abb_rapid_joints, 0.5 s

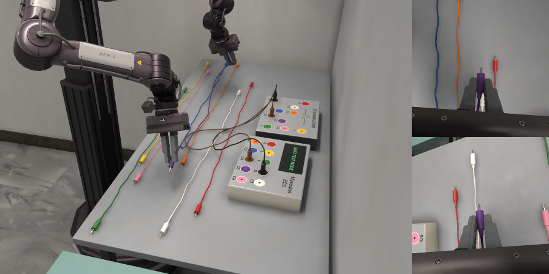R joints 25 47 -64 99 -55 -72 17, 408 -278 104, 31 -41 -86, -95 -16 -27, 11. L joints 26 74 -76 113 -47 -60 33, 305 403 122, 20 44 -88, 96 10 27, 11. Torso joints 914. Base. Camera 888 -1051 751, -37 76 -54, 90 43 0
T_ROB_R: MoveAbsJ [25.0,47.3,-63.7,98.7,-54.9,-72.4,16.7], vmax, fine, tool0;
T_ROB_R: g_MoveTo 11.5;
T_ROB_L: MoveAbsJ [26.1,74.1,-76.2,112.9,-46.8,-59.5,33.2], vmax, fine, tool0;
T_ROB_L: g_MoveTo 11.5;
Set_torso [913.6];
Set_base [0.0,0.0,0.0];

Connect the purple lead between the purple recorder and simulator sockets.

T_ROB_R: MoveAbsJ [26.0,55.4,-55.9,104.1,-47.1,-47.5,19.6], vmax, fine, tool0;
T_ROB_R: g_MoveTo 0.3;
T_ROB_L: MoveAbsJ [27.6,75.3,-73.5,117.4,-25.4,-44.7,31.6], vmax, fine, tool0;
T_ROB_L: g_MoveTo 0.4;
